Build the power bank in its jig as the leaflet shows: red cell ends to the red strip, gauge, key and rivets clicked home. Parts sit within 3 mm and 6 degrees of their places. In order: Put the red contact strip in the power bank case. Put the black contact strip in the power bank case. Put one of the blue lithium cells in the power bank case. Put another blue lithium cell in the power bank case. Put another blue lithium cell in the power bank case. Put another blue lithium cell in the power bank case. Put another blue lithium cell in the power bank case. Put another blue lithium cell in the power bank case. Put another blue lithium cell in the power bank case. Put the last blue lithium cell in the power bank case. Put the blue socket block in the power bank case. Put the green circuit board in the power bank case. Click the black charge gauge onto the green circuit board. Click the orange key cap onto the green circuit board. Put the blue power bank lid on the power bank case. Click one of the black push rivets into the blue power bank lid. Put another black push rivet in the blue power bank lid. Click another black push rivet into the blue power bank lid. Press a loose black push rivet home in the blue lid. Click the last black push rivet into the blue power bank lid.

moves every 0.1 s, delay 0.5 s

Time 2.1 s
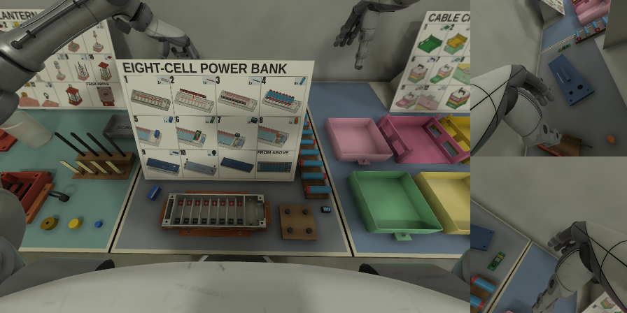C556 R575559375500600500502500600104t509490633i525612635m507613635r489613631e635540296 L457582390501600500404501473047t513484634i526421636m506421635r489457572e379551317

L494511505500511502500t500496498i499504499m500505499r500499498
Lt500497500i500501500m500501500r500500499
Lt500497501
Lt500498501r500500501
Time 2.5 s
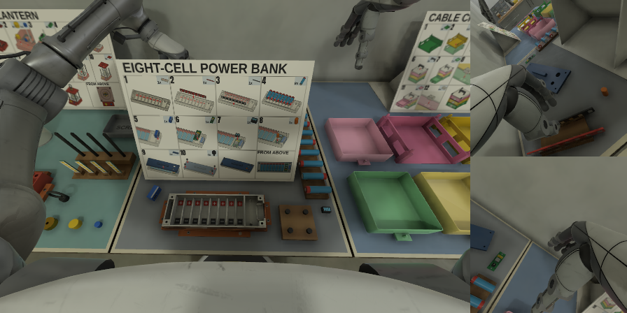C556 R575559375500600500502500600104t509490633i525612635m507613635r489613631e635539295 L451596398503600499403503526023t515471635i526433636m506432635r489457572e393557327

Lt500496499i500502499m500502499
Lt500499500i500499500m500499500
Li500499500m500499500
L500498498
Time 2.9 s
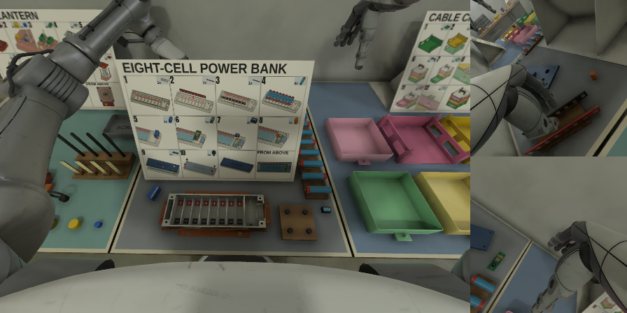C556 R575559375500600500502500600104t509490633i525612635m507613635r489613631e635539295 L449600400502600498408503539015t516467634i525435635m506435635r489457571e402557331

L499498497
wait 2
L499499500
L496500505
L492501511501501499500
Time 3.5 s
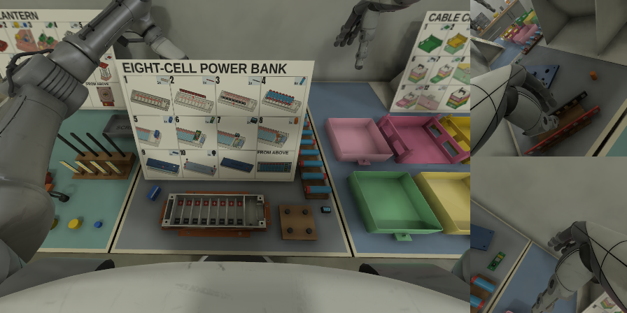C556 R575559375500600500502500600104t509490633i525612635m507613635r489613631e635539295 L449600400501600499408502539014t516465634i526435635m506434635r489456571e402557331

L492506511
L493512507
L496515503
L498514500
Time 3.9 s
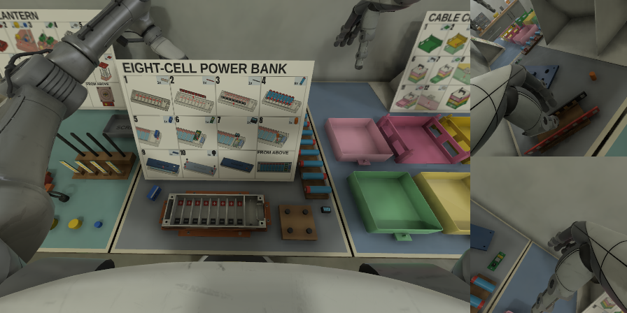C556 R575559375500600500502500600104t509490633i525612635m507613635r489613631e635539295 L449600400501600499408502539015t516465634i526434635m506434635r489456571e402557331

L500512498
L500509498
L499505498
hold
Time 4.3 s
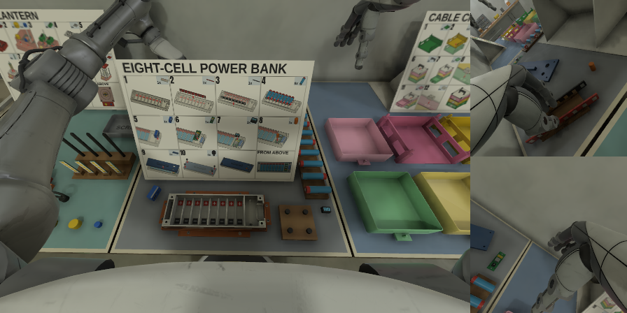C556 R575559375500600500502500600104t509490633i525612635m507613635r489613631e635539295 L446603405503600499408503539015t516465634i526434635m506434635r489456571e408556334

hold
hold
hold
Lt500498500i500502500m500501500
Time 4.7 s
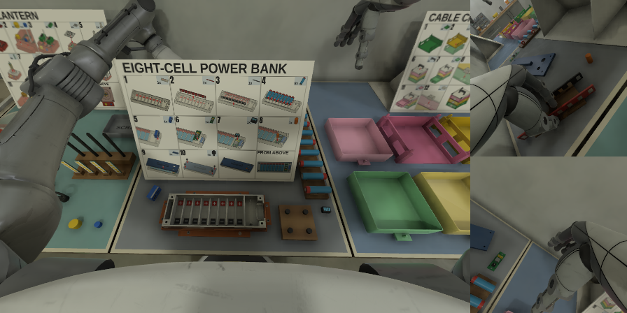C556 R575559375500600500502500600104t509490633i525612635m507613635r489613631e635539295 L445608405502600499408502539015t516465634i526434635m506434635r489456571e410558334

Lt501494500i500505500m500505500
L500499498i500505500
Lt501495500i500505500m500505500
Lt501495500i500505500m500505500
Lt501495500i500506500m500505500
Lt500499499i499502499m500500499
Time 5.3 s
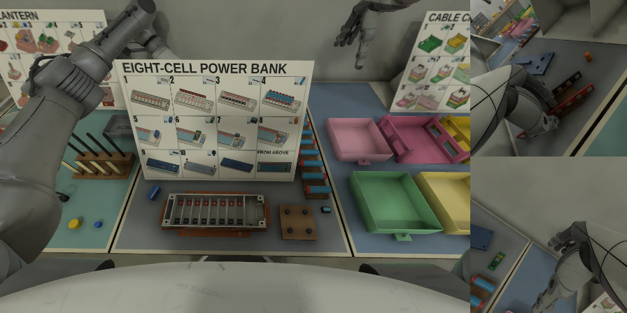C556 R575559375500600500502500600104t509490633i525612635m507613635r489613631e635539295 L445609405502600499408502539014t516465634i526435635m506434635r489456571e409559334

Lt501493497i498504498m500502498r500500499
Lt501486494i498506497m500504497r500500497
Lt502484494i498507497m500506497
Lt501485495r500500497
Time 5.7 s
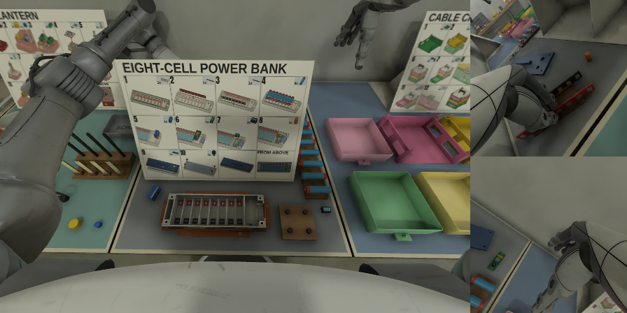C556 R575559375500600500502500600104t509490633i525612635m507613635r489613631e635539295 L445609405502600499408502539001t517458635i526441636m506441635r489456571e409559334

Lt501486495i498508497r500500497
Lt501486495r500500497
Lt501486495i499508497r500499497
Lt501486495r500499497
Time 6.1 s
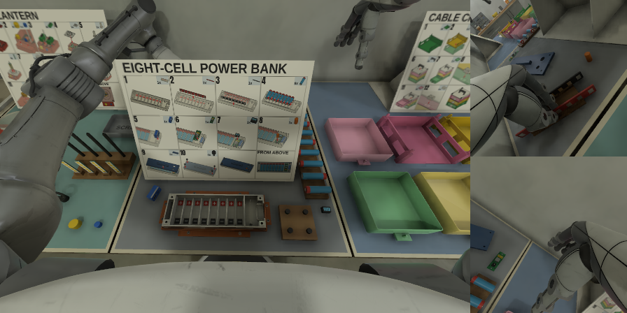C556 R575559375500600500502500600104t509490633i525612635m507613635r489613631e635539295 L445609405502600499408502539000t517458634i525442636m507442635r489456571e409559334

Lt501486495r500499497
Lt501486495r500499497
Lt501486495
Lt501486495r500499498
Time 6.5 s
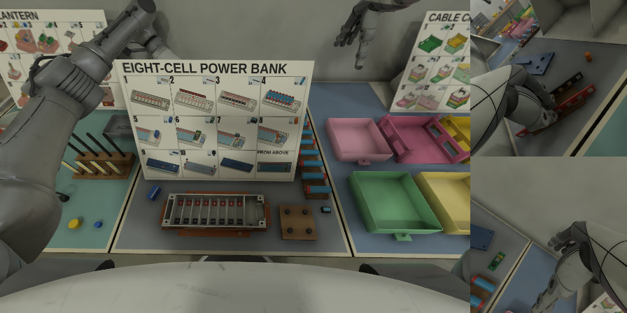C556 R575559375500600500502500600104t509490633i525612635m507613635r489613631e635539295 L445609405502600499408502539000t517456634i525442636m507442634r489456566e409559334

Lt501486495r500499499
Lt501486495
Lt501486495
Lt501486495
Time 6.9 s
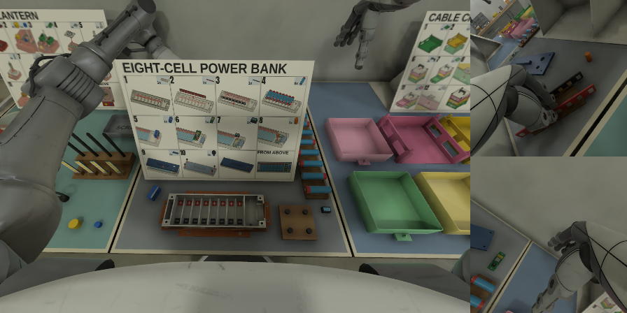C556 R575559375500600500502500600104t509490633i525612635m507613635r489613631e635539295 L445609405502600499408502539000t517456634i526442635m507442635r489455563e409559334

L500495497t501486495
L500488497t501486495
L503481494t501486495e497491500
L508477489t501486495e491491498
L510477486t501486495
L510481487t501486495
L507487492t501486495
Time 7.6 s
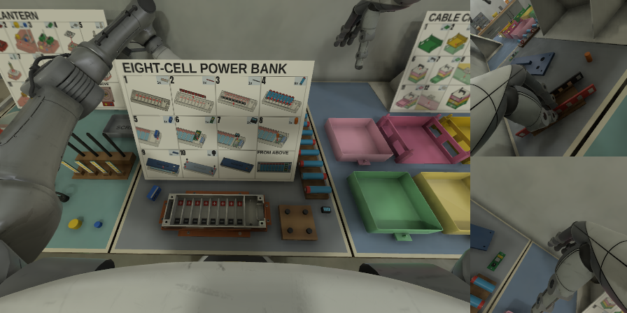C556 R575559375500600500502500600104t509490633i525612635m507613635r489613631e635539295 L445608405502600499408502539000t517456634i526442635m507442635r489454560e409559333

L503494496t501486495
Lt501486495
Lt501486495
Lt501486495
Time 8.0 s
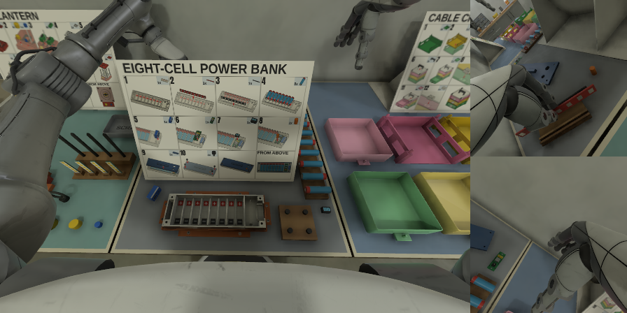C556 R575559375500600500502500600104t509490633i525612635m507613635r489613631e635540295 L448600402502600500408502539000t517456634i526442635m507442635r489454560e404556332

R500497498 L499497498t501486495
R500493499e499495502 L499493499t501486495e504493502
R499486499e498489502 L500486499t501486495e505486502
R499479499e498484503 L500480498t501486495e505482502
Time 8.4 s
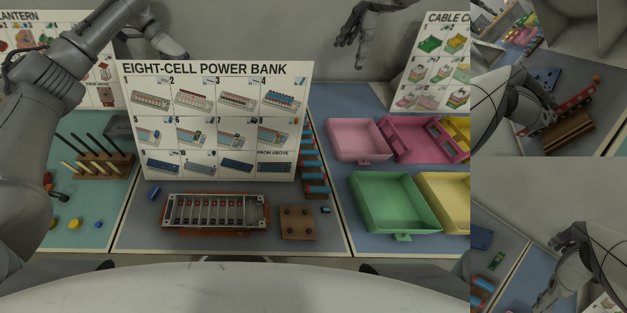C556 R575560375500600500502500600104t509490633i525612635m507613635r489613631e635540295 L450597400502600500408502539000t517456634i526442635m507442635r489454560e402555331

R499474498e498480503 L499475498t501486495e505479502
R499473498e498478503 L499473498t501486495e505476502
R499476499e498478502 L500475498t500486495e505476502
R500478499e499479502 L500478499t500486495e505478502
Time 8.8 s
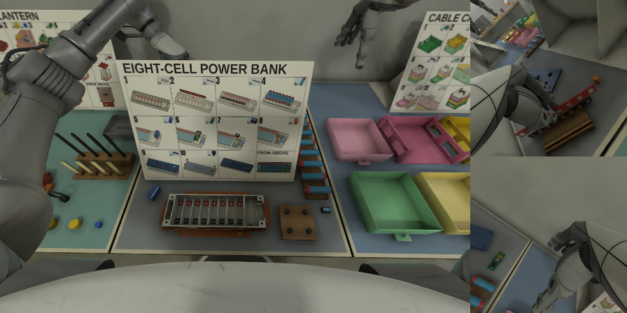C556 R575559375500600500502500600104t509490633i525612635m507613635r489613631e635539295 L450596400502600499408502539000t517456634i526442635m507442635r489454560e402554331

R500477499e499480502 L499478499t500486495e505478502
R500476499e498479503 L499476498t500486495e505477502
R499477499e498479502 L500476498t500486495e505477502
R499478498e498479502 L500478498t500486495e505478502
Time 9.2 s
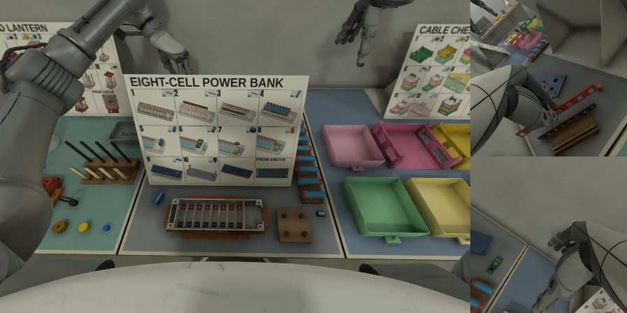C556 R575557375500600500502500600104t509490633i525612635m507613635r489613631e635539296 L450595400502600500408502539000t517456634i526442635m507442635r489454560e402554331

R499478499e499480502 L499478499t500486495e505479502
R499478499e498480503 L499478499t500486495e505479502
R499477499e498480503 L500478498t500486495e505479502
R500480499e499481502 L500480498t500486495e505479502
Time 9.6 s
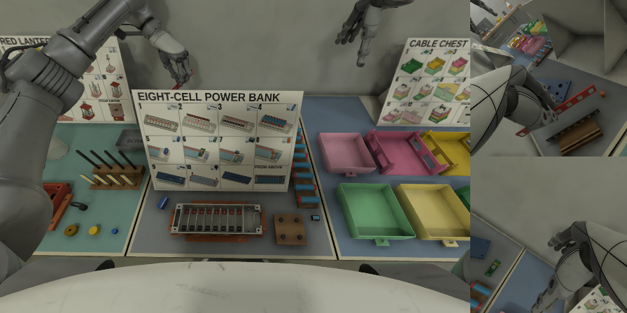C556 R575558375500600500502500600104t509490633i525612635m507613635r489613631e635539295 L450595400502600499408502539000t517456634i526442635m507442635r489454560e402554331

R500485498e500484501 L499485498t500486495e504482502
Lt500486495
R499498499 L500498499t500486495
Lt500486495
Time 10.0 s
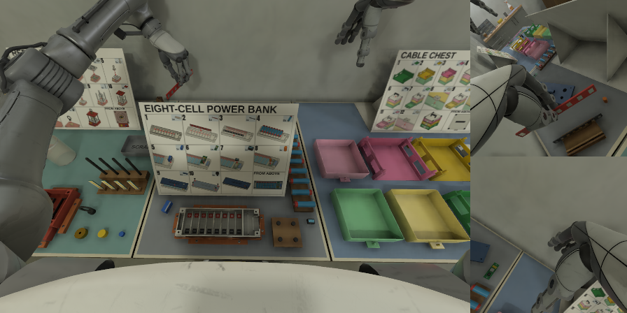C556 R575558375500600500502500600104t509490633i525612635m507613635r489613631e635539295 L450595400502600499408502539000t517456634i526442635m507442635r489454560e402554331

Lt500486495
L499498498t500486495
Lt500486495
Lt500486495 B495500504
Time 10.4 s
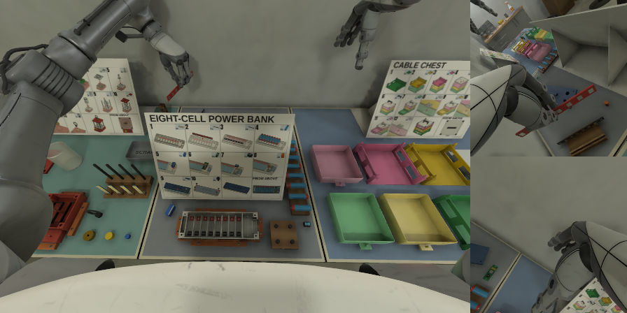C555 R575559375500600500502500600104t509490633i525612635m507613635r489613631e636539295 L450597400502600500408502539000t517456634i526442635m507442635r489454560e402555331

Lt500486495m499505498 B485499512
Lt500486495 B472498522
R499495494 Lt500486495 B459497531
Lt500487495 B449495539
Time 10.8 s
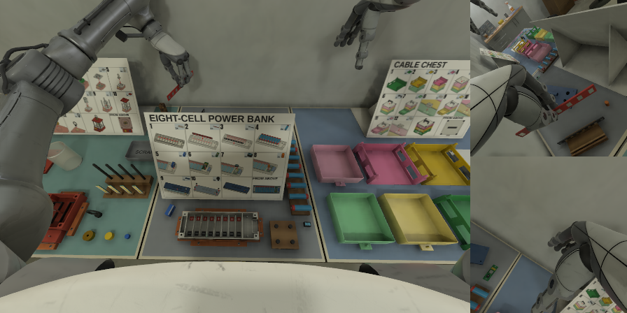C556 R575559375500600500502500600104t509490633i525612635m507613635r489613631e635539295 L450596400502600499408502539000t517456634i526442635m507442635r489454560e402554331

Lt500487495 B443494544
Lt500487495 B439494547
Lt500487495 B439494548
Lt500487495 B443495545
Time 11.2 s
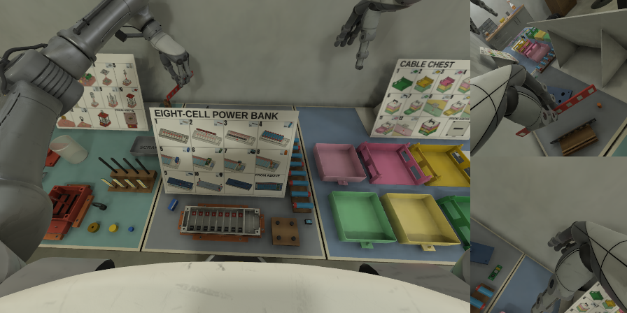C556 R575560374500600499502501600104t509490633i525612635m507613635r489613631e635539293 L450597399502600499408502539000t517456634i526442635m507442635r489454560e401554329

Lt500487495 B449496540
Lt500487495 B458496533
Lt500487495 B470497524
Lt500487495 B484499513
